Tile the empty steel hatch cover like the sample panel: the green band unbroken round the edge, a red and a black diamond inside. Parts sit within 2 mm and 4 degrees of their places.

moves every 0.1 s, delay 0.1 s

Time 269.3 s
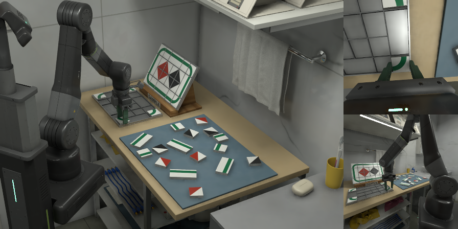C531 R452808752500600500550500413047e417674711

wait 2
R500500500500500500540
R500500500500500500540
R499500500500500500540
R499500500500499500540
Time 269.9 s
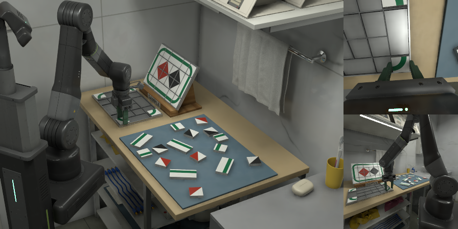C531 R452808752500600500550500413047e417674711

R500500499500499500540
R500500499500500500529
hold
hold
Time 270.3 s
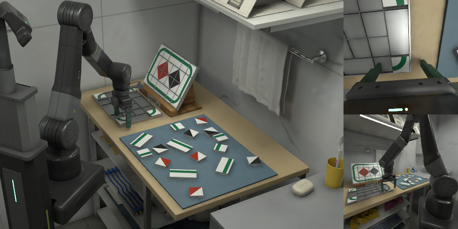C531 R452808752500600499550500413110e417674711

R500495499
R500488499
R505482495500499500500
R513479489500497500500
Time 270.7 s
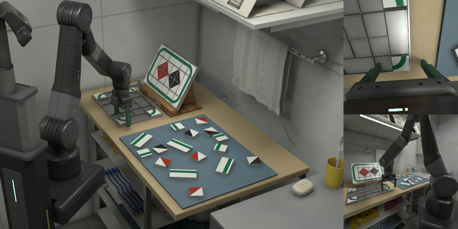C531 R452806751500600499550500413110e416674709

R523480480500496500500
R532484473500494500500
R538488469500493500500
R539491467500493500500
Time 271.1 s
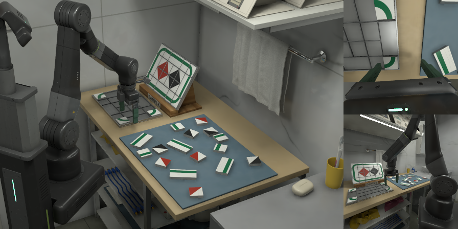C531 R464797742500600500556500417110e418671699

R539493466500492499500
R540495466500492499500
R540497466499492499500
R540498467499492499500
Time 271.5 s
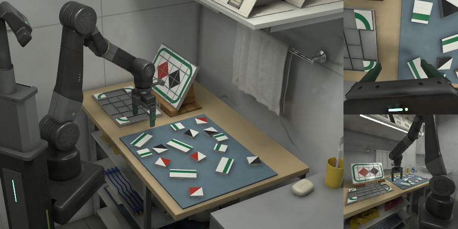C531 R481795729500600501565501424110e425671695

R540499467499493499500
R540501467500493499500
R539504467500492500500
R538505468499492500500
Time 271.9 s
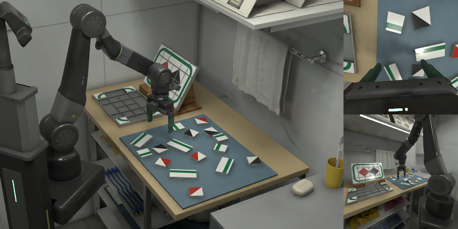C531 R496795717500600501572500431110e432673694

R534508471499494499500
R527510476500495499500
R519511484500496499500
R511511491
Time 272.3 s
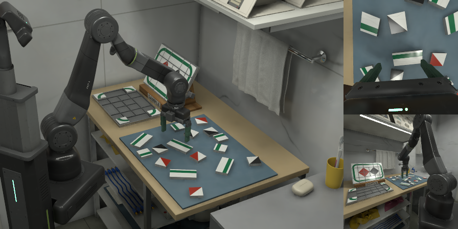C531 R512798704500600501579501439110e445678692

R504508495
R501503498
hold
hold
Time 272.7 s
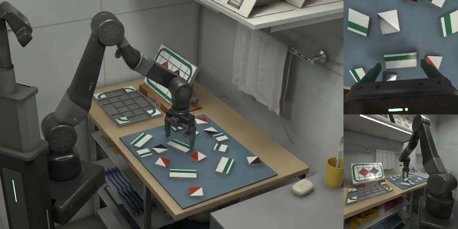C531 R514801702500600500580500440110e448679692

hold
R499505501500499500500
R499509501
R500511501
R499509500
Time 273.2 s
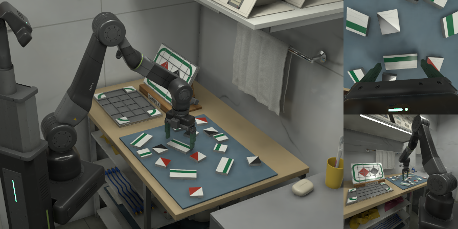C531 R514804702500600500580500440110e450680693

R499507500
R499505500
hold
hold
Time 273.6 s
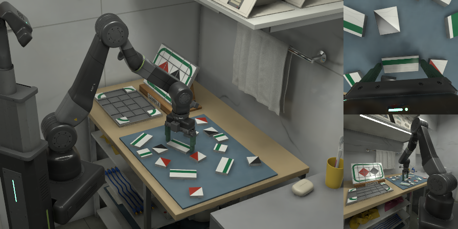C531 R515807703500600500580500440110e451681694

hold
R499499500500500500460
R499499500500500500460
R499499500500500500460
R499499500500500500460
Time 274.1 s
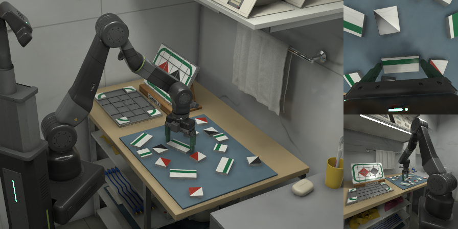C531 R515807703500600500580500440100e451681694

R499499500500500500490
R499499500500500500490
R499495500500500500490
R499487500
R496481506500501500500
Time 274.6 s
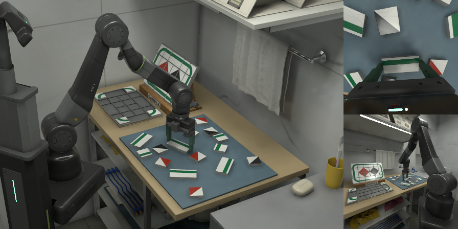C531 R514806703500600500580500440100e451681694

R491480517500502500500
R486482530500504500500
R482487541500505500500
R479490547500505500500
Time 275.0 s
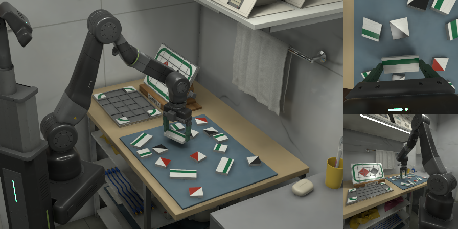C531 R510798712500600500577500437100e444678694

R478493549500506500500
R477495549501506500500
R477496550501506500500
R478497550501506500500
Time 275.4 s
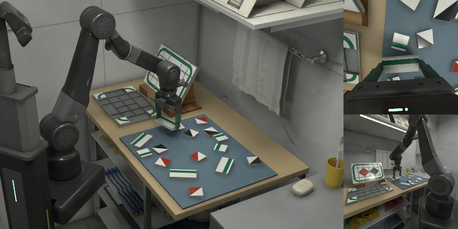C531 R499796735500600500571500430100e436677703

R478498549500506500500
R478499549500506500500
R478499549501506500500
R478500549501506500500
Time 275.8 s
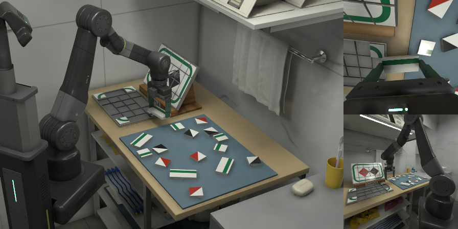C531 R491796754501600499565499424100e433678710

R478501549501506500500
R478502549501505500500
R478503548501505500500
R478504547500506500500
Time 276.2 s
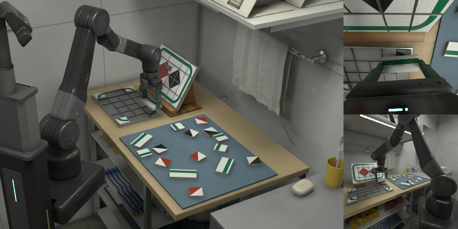C531 R480797777501600500558500418100e429683723

R479505546500506500500
R482507541501505500500
R485508534501504500500
R489509524501503500500
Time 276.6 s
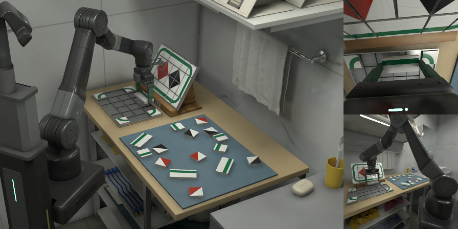C531 R472800795501600500551499414100e427689733

R493509515
R496506507
R498503502
hold
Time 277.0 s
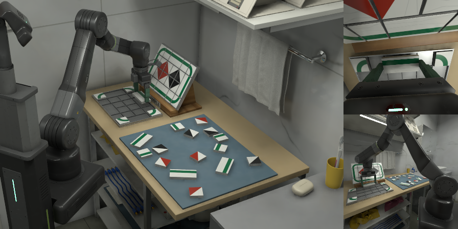C531 R470803799501600500550500413100e426691737

R500499499500501500500
hold
R500498499500500500500
R500500499
R500502499500500501500
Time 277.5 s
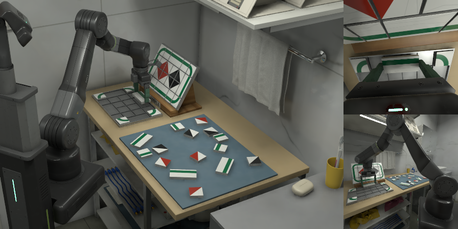C531 R470803799501600500549500413100e426691737

R499505499
R499506499
R499506499
R500505499
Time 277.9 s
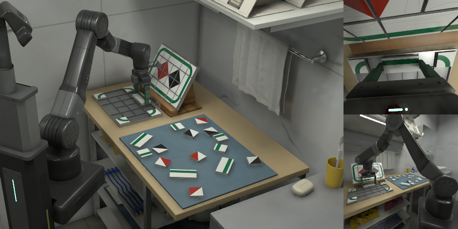C531 R470806799500600500549500413100e427692738

R500503499
R500502499
R499501499
hold
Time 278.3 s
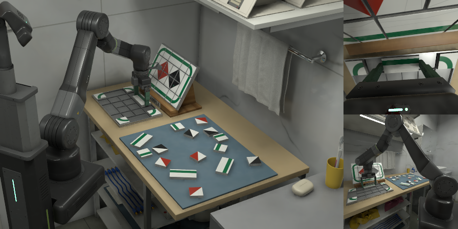C531 R470808799500600500549500413100e428693739

hold
R500499500
hold
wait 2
R500494499
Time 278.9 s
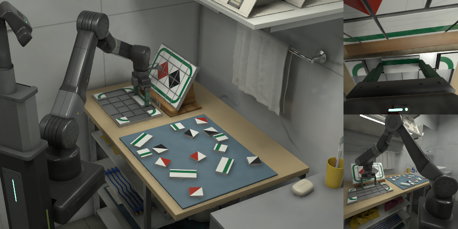C531 R470808799500600500549500413100e428693739

R500487499
R502482492500501500500
R505482479500502500500
R510484466500504500500
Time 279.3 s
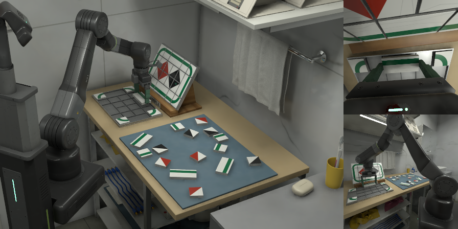C531 R471803797500600500549500413100e427691737

R513487456500505500500
R515489450499505500500
R515491448499505500500
R515493449500506500500
